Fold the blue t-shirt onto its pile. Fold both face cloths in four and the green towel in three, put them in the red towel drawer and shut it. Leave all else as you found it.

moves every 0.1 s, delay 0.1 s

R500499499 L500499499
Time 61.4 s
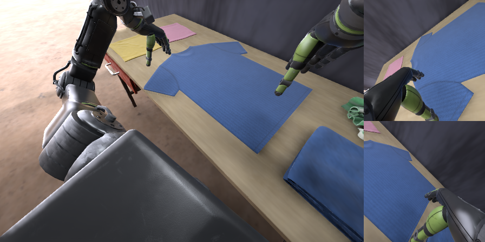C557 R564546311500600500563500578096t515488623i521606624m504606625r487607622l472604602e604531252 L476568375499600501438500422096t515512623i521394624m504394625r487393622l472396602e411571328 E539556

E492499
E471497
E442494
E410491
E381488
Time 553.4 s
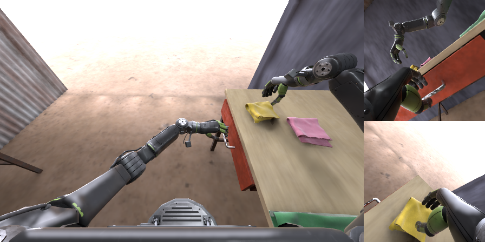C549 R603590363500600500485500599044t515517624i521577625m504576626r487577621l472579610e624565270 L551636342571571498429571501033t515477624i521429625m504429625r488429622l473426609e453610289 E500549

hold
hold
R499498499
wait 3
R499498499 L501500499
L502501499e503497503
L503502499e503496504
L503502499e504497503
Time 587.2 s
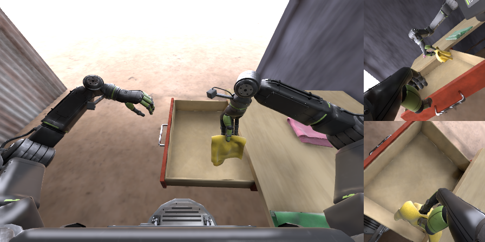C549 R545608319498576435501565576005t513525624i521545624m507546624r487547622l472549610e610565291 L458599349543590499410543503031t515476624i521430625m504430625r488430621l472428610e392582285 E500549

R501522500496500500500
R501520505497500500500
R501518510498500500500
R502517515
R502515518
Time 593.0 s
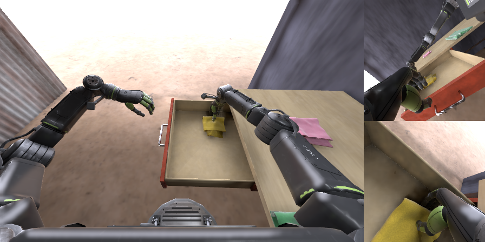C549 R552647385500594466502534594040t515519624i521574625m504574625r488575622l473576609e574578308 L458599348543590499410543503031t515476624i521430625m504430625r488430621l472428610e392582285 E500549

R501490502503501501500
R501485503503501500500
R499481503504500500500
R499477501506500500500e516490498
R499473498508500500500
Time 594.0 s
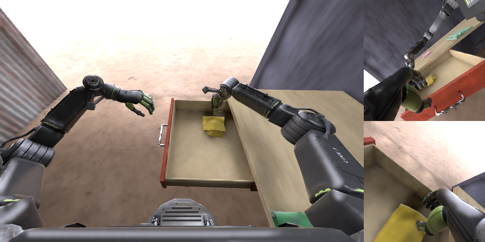C549 R550626383500599489503511599040t515519624i521574625m504574625r488575622l473576609e595571301 L458599348543590499410543503031t515476624i521430625m504430625r488430621l472428610e392582285 E500549

R497488475506500501500
R497491472505500501500
R497492471505500500500e519497486
R497493470506500500500
R497493471506500500500
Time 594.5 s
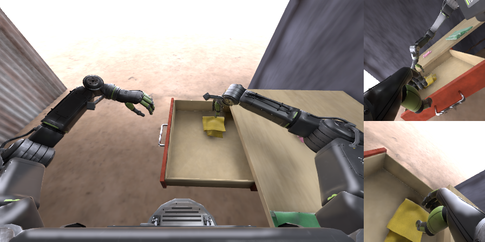C549 R548620368499600503503497600040t515519624i521574625m504574625r488575622l473576609e606571292 L458599348543590499410543503031t515476624i521430625m504430625r488430621l472428610e392582285 E500549

R497494471505499500500
R497493471505499500500
R497494474505500500500
R498494478504500500500
R499496484502500500500
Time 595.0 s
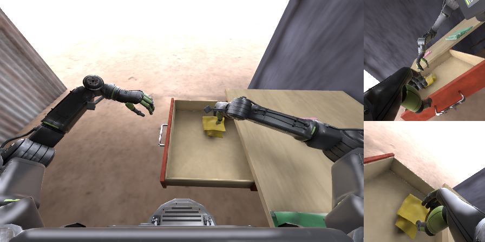C549 R546618355500599512502488599040t515519624i521574625m504574625r488575622l473576609e613572286 L458599349543590499410543503031t515476624i521430625m504430625r488430621l472428610e392582285 E500549

R499497489502500500500
R499498494
hold
R500499499
hold
R500498499t500494500i500506500m500506500r500506500l500506500
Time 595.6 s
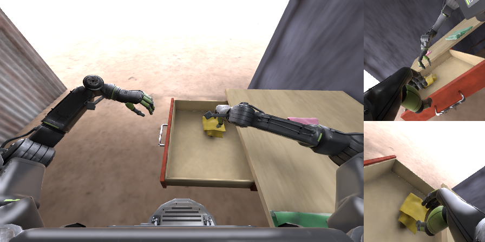C549 R546617351500599515502485599040t515519624i521574625m504574625r488575622l473576609e614572284 L458599349543590499410543503031t515476624i521430625m504430625r488430621l472428610e392582285 E500549

R502494498499500500500t500483500i500517500m500517500r500518500l500514500
R504488496498500500500i500516500m500516500r500515500
R506482494497500500500t500489500r500510500l501507499
R508477492497500500500l500504498e505484498
R512474491496500499500
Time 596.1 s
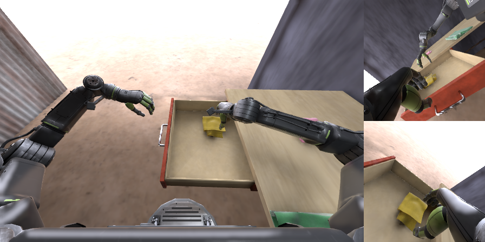C549 R548610349500599511502489599074t515502624i521591625m504591625r488592622l473591609e616568283 L458599349543590499410543503031t515476624i521430625m504430625r488430621l472428610e392582285 E500549

R518473491495500499500
R523476492496500500500
R528481492
R532485493498500500500
R535487494498500500500
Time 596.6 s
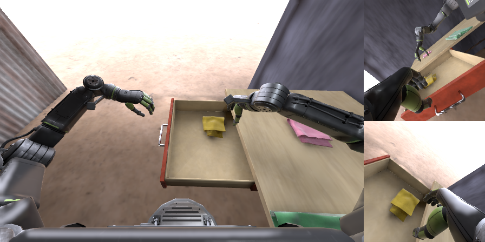C549 R564598345500600504502496600075t515502625i521591625m504592625r488592622l473590609e623561274 L458599349543590499410543503031t515476624i521430625m504430625r488430621l472428610e392582285 E500549

R536487495498500500500
R535488495498500500500
R535488495498500500500
R536488495
R536489495498500500500
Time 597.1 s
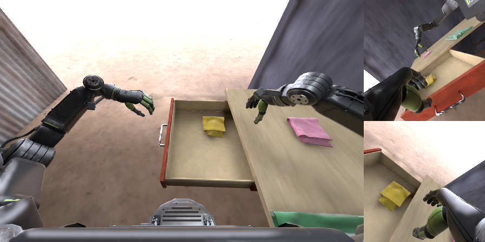C549 R581592342500600502502498600075t515502625i521591625m504592625r488592622l473590609e630557260 L458600349543590499410543503031t515476624i521430625m504430625r488430621l472428610e392582285 E500549

R536492495
R536495496
R536498496
R536500497
R537502498
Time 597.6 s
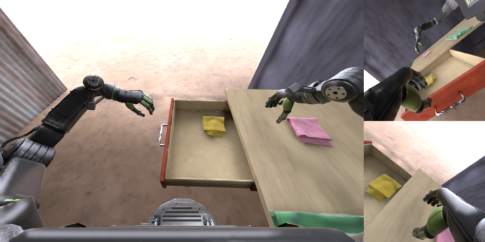C549 R604591340500600500502500600075t515502625i521591625m504592625r488592622l473590609e633554248 L458599349543590499410543503031t515476624i521430625m504430625r488430621l472428610e392582286 E500549

R537503498
R537503497
R537502497
R537502497
R536503498
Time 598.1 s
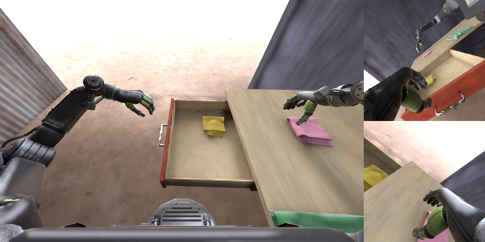C549 R622593339500600500502500600075t515502625i521591625m504592625r488592622l473590609e634553241 L458599349543590499410543503031t515476624i521430625m504430625r488430621l472428610e391582286 E500549

R536503498
R534506498
R532509498
R528515499
R523520500
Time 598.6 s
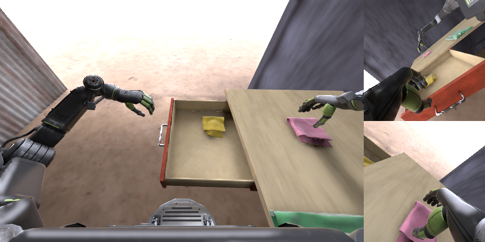C549 R642599339500600500502500600075t515502625i521591625m504592625r488592622l473590609e634553241 L458599349543590499410543503031t515476624i521430625m504430625r488430621l472428610e391582286 E500549

R518522500
R514521500
R509516500
R505511500 L499499499
R502505500
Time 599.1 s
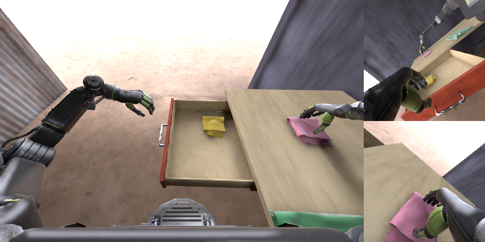C549 R648609340500600500502500600075t515502625i521591625m504592625r488592622l473590609e634554243 L458599349543590499410543503031t515476624i521430625m504430625r488430621l472428610e391582286 E500549

hold
hold
hold
R500498499
hold
R499500499
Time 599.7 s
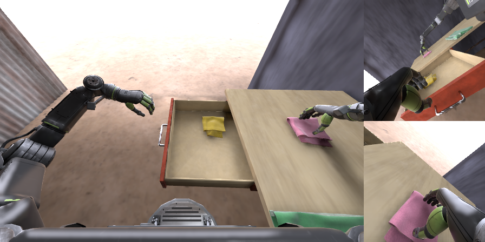C549 R649609340500600500502500600075t515502625i521591625m504592625r488592622l473590609e634555243 L458599349543590499410543503031t515476624i521430625m504430625r488430621l472428610e391582286 E500549

R498502499
R498504499
R499505499
R499504499
R499502499
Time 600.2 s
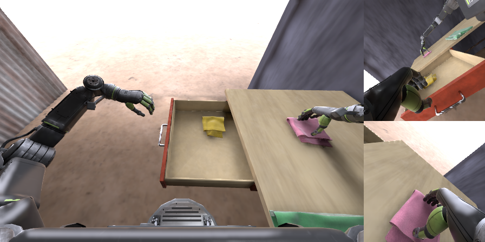C549 R648612340500600500502500600075t515502625i521591625m504592625r488592622l473590609e634555243 L458599349543590499410543503031t515476624i521430625m504430625r488430621l472428610e391582286 E500549

hold
hold
hold
R499499499
hold
R498499499
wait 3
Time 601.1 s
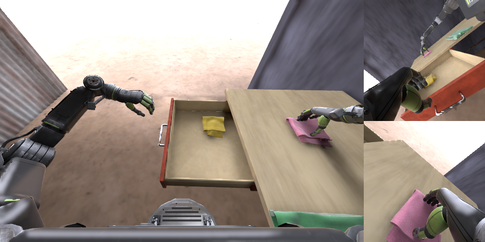C549 R648612340500600500502500600075t515502625i521591625m504592625r488592622l473590609e634555243 L458599349543590499410543503031t515476624i521430625m504430625r488430621l472428610e391582286 E500549

R499500499
R499502499
R499504498499500501500m500501500
R499504498
R499503499500500500500
R498503499
